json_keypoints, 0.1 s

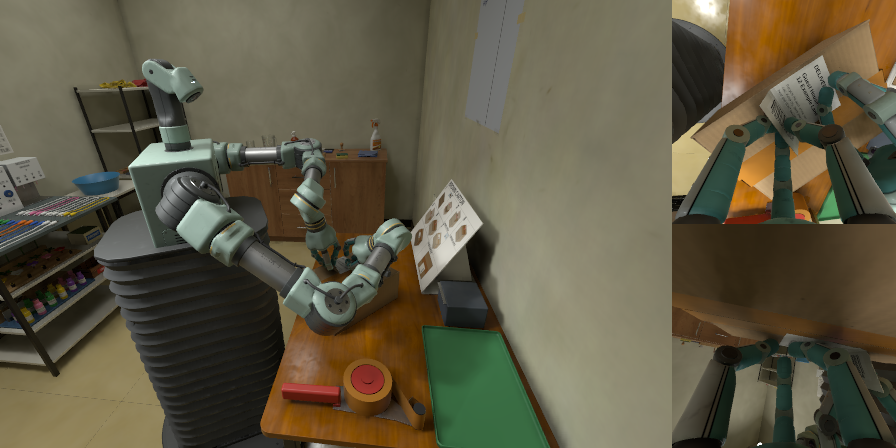R 459 -96 123, -23 73 -64, -97 -10 24, 13, tips 0 -16 146, 10 8 145, -13 8 146. L 380 -123 133, 25 8 -97, 92 29 26, 2, tips 0 9 147, 9 -6 147, -5 -5 147. Base. Camera 140 -890 662, 29 85 -44, 94 -34 -3
{"right": {"points": [487.1, -183.3, 199.8, 475.5, -94.1, 118.7, 443.2, -97.3, 126.7], "thumb": [0.0, -15.6, 146.4], "index": [9.8, 8.5, 145.1], "middle": [-13.2, 8.1, 146.3]}, "left": {"points": [350.3, -132.1, 249.1, 390.1, -119.5, 136.2, 370.3, -125.7, 130.5], "thumb": [0.0, 8.8, 146.5], "index": [8.6, -5.9, 146.8], "middle": [-4.8, -5.3, 146.6]}, "base": [0.0, 0.0, 0.000]}

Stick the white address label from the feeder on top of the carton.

{"right": {"points": [487.3, -183.9, 196.9, 479.3, -94.3, 114.9, 440.0, -98.2, 124.5], "thumb": [0.0, -15.8, 146.4], "index": [22.8, 6.5, 149.1], "middle": [-13.5, 8.3, 146.5]}, "left": {"points": [362.0, -129.7, 250.1, 396.6, -118.5, 134.6, 365.4, -128.3, 129.0], "thumb": [0.0, 16.8, 145.5], "index": [14.7, -8.9, 145.8], "middle": [-13.8, -9.3, 145.6]}}
